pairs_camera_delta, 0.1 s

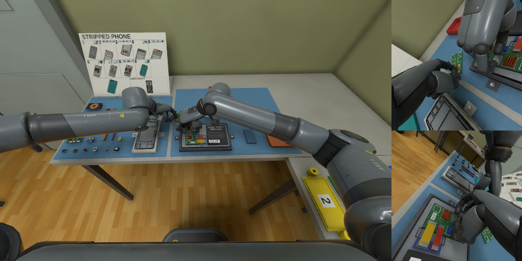R -29 6 651, 0 63 78, -99 -10 8, 5, tips 17 31 107, 25 61 109, 6 45 63, -14 43 56. L -135 -29 676, -3 66 75, -45 66 -60, 0, tips 35 -77 95, 30 -110 121, 6 -40 65, -13 -38 59. Base. Head 0 52. Camera 1338, 0 -62 -78

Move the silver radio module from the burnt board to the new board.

R: position x=+1 y=+1 z=+1 rotation rx=-0.1 ry=+0.1 rz=-0.1 grip=-5 thumb thumb_x=+2 thumb_y=+8 thumb_z=-3 index index_x=-1 index_y=-8 index_z=-4 middle middle_x=+0 middle_y=+0 middle_z=+0 ring ring_x=+0 ring_y=+0 ring_z=+0 | L: position x=+0 y=+0 z=+1 rotation rx=-0.1 ry=+0.0 rz=+0.0 thumb thumb_x=+0 thumb_y=+0 thumb_z=+0 index index_x=+0 index_y=+1 index_z=+0 middle middle_x=+0 middle_y=+0 middle_z=+1 ring ring_x=+0 ring_y=+0 ring_z=+0 | base forward=+0 left=+0 turn_left=+0.0 | head pan=+0.0 tilt=-0.1
